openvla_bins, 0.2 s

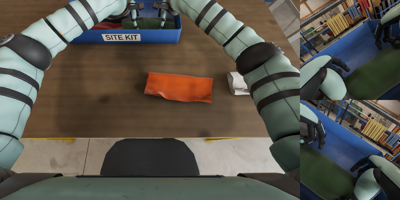R 45 -369 539, -28 26 92, 1 -96 28, 45, tips 12 0 101, 13 78 102, 5 36 63. L -58 -369 537, 27 24 93, 2 97 -26, 45, tips 13 0 101, 13 -79 102, 6 -37 63. Base. Head 0 55. Camera 393, 0 -37 -93

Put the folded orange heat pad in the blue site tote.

128 125 127 126 128 128 143 128 128 128 128 128 128 128 128 128 128 126 128 126 128 128 143 128 128 128 128 128 128 128 128 128 128 128 128 128 128
